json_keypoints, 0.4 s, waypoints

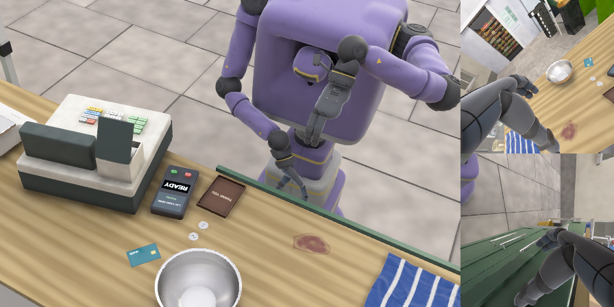R 405 60 49, 63 -2 -77, -24 95 -22, 83, tips 17 -11 104, 26 93 107, 7 93 107. L 550 139 520, 0 0 -100, -100 0 0, 83, tips 17 11 104, 26 -92 107, 7 -92 107. Camera 1530 340 1380, -65 -29 -71, -45 89 5
{"right": {"points": [329.2, 62.2, 141.9, 417.6, 11.6, 60.3, 393.2, 108.8, 38.1], "thumb": [17.1, -11.4, 104.0], "index": [26.3, 92.9, 106.6], "middle": [7.2, 92.9, 106.6]}, "left": {"points": [550.7, 139.0, 639.9, 499.0, 138.9, 520.0, 601.6, 139.0, 519.7], "thumb": [16.8, 10.8, 104.2], "index": [26.3, -91.8, 106.6], "middle": [7.2, -91.8, 106.6]}}

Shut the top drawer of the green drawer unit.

{"right": {"points": [368.6, 61.5, 141.5, 457.1, 11.0, 59.9, 432.6, 108.2, 37.8], "thumb": [17.0, -11.3, 104.0]}, "left": {"points": [550.9, 139.0, 639.7, 499.3, 139.0, 519.8, 601.9, 139.1, 519.6]}}
